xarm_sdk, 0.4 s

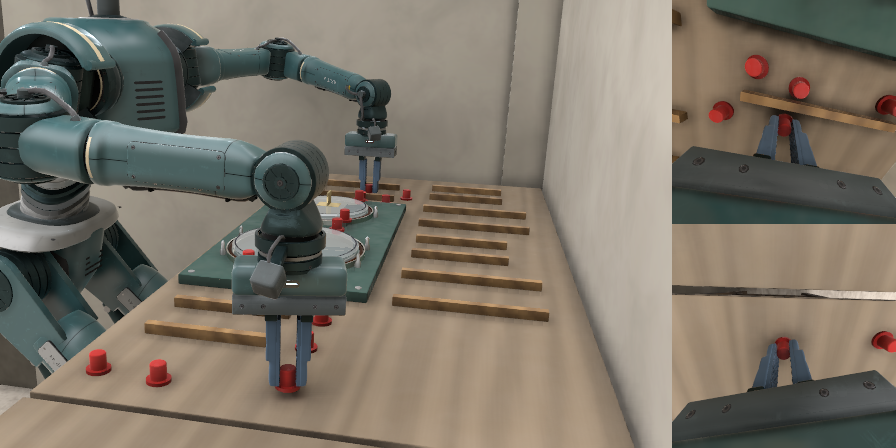R 499 -531 24, -1 0 -100, -97 -26 0, 16. L 445 370 23, 0 -1 -100, -100 1 0, 17. Base. Camera 668 -1174 372, -18 95 -27, 98 20 3
right.set_servo_cartesian([498.7, -530.8, 24.5, 179.7, 0.3, -75.2])
right.set_gripper_position(125)
left.set_servo_cartesian([445.2, 369.7, 23.0, -179.8, -0.5, -90.6])
left.set_gripper_position(129)
base.move(0.0, 0.0, 0.0)

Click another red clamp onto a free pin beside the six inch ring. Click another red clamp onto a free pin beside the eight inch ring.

right.set_servo_cartesian([500.5, -477.1, 51.9, 179.8, 0.1, -67.7])
right.set_gripper_position(0)
left.set_servo_cartesian([432.2, 324.8, 62.5, -179.6, -0.6, -94.6])
left.set_gripper_position(0)
